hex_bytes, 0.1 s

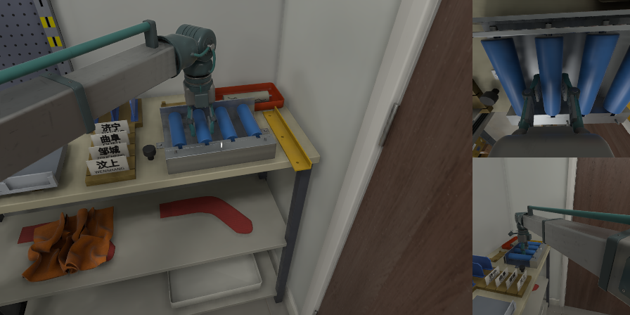R -86 486 691, 0 100 0, 97 0 24, 34. Base. Camera 522, 1 65 76, 100 -1 0

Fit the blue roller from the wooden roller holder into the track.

8038098018008008007EE800800800
